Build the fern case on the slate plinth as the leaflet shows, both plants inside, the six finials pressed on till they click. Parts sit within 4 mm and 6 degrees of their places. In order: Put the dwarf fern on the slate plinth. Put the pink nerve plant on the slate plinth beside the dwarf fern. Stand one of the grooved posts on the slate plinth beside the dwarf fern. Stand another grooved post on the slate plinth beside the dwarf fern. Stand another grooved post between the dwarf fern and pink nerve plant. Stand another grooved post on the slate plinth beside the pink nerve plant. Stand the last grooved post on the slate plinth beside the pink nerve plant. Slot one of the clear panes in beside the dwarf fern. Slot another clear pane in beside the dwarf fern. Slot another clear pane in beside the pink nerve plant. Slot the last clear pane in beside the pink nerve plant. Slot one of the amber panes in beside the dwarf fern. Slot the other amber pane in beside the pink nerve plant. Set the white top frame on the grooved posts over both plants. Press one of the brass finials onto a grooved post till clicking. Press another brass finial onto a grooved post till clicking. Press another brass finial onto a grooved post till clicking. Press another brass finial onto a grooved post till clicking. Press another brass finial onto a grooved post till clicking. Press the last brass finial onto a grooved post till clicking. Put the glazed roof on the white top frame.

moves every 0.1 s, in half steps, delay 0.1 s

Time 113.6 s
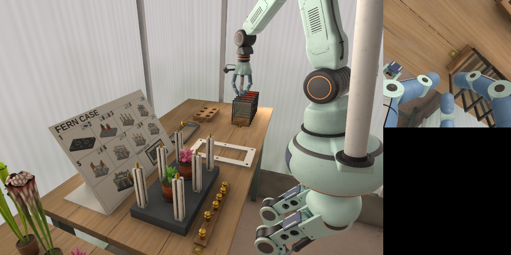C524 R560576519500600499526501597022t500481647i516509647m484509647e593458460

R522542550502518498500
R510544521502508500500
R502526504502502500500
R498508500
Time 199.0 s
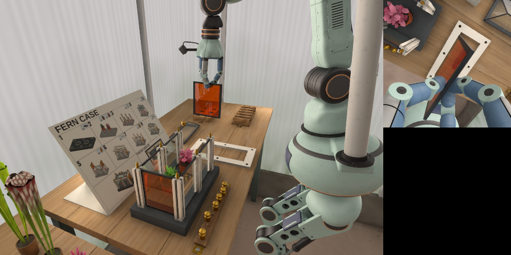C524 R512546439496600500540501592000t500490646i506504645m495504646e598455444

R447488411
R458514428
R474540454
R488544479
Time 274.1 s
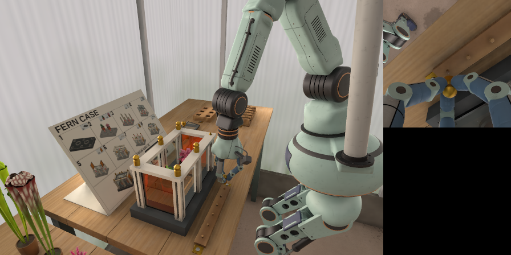C524 R525609394500600500400500505008t500491645i512507645m489507646e560473421

R498414502
R495402510
R492402517
R485410531
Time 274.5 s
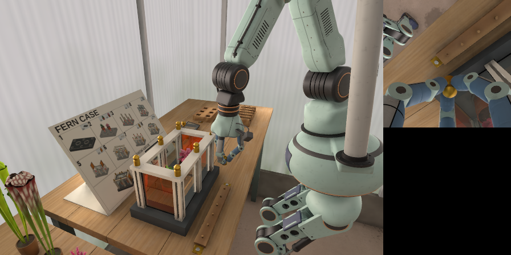C524 R524590395500600500400500505008t500491645i512507645m489507646e572465427

R478414544
R473420556502500500500
R471430560
R471448560504502500500
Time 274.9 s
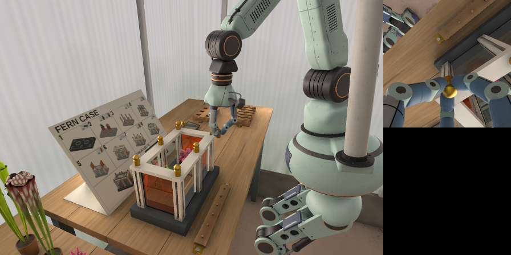C524 R519572405500600500400500505008t500491645i512507645m489507646e582459435

R471470556
R483502533
R495524512
R500522500
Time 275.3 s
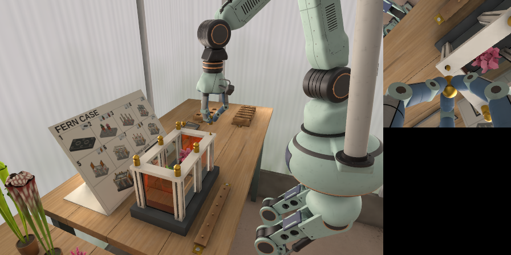C524 R514568414500600501400500506008t500491645i512507645m489507646e584458438

Rt500534472i458476453m543476450
R500500500500500502500
R500500500
hold
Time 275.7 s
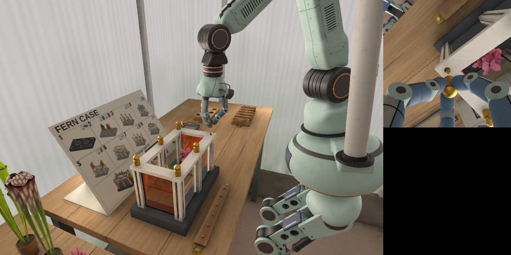C524 R514570414499600501400499506008t500491645i512508645m489507646e583459438

R500502500
R502510500502498500500
R502520500
R500524500
R500524500
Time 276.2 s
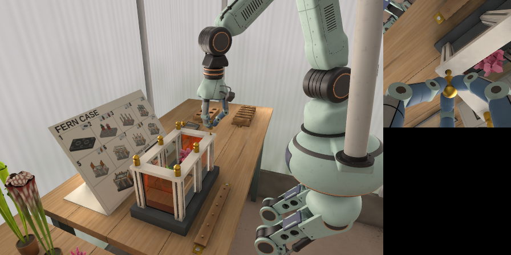C524 R515572414499600502400499505008t500491645i512508645m489507646e582459437

R502524500
R502524500
R500524500
R500528500
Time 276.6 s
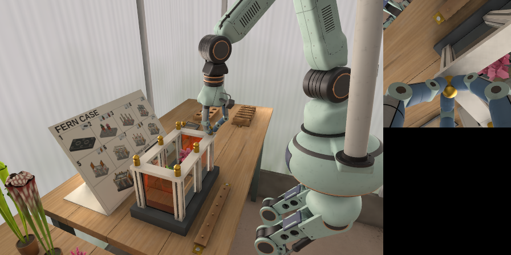C524 R515577414499600502400499505008t500492645i512508645m489507645e579460437

Rt500535469i459475453m542475451
R502526500
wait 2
R500518500500500498500
R500510500
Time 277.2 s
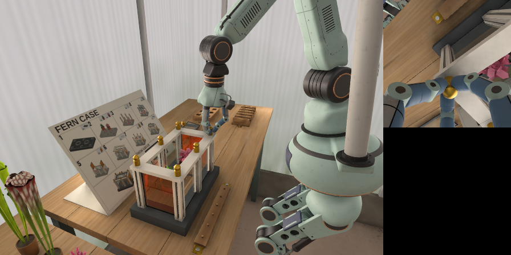C524 R515577414498600502400498505007t500492644i511508644m489507645e579460437

R500502500
R500494500
R500494500
hold
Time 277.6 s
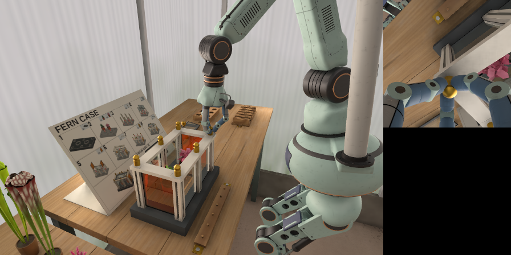C524 R515577414498600502400498505007t500492644i512507644m489506645e580460437

hold
R500494500
hold
R500494500
hold
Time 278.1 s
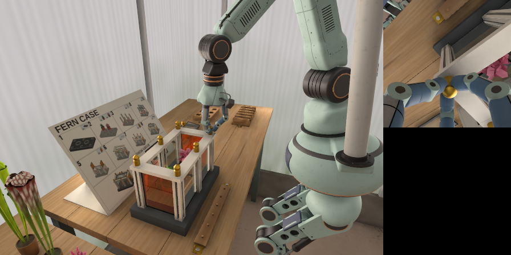C524 R515576414499600502400498505007t500492644i512507644m489506645e580460437

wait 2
R502500500
R502504500t500528479i465479468m536479467
Rt500511494i486492492m515492492
R500500500t500499500i501500500m499500500
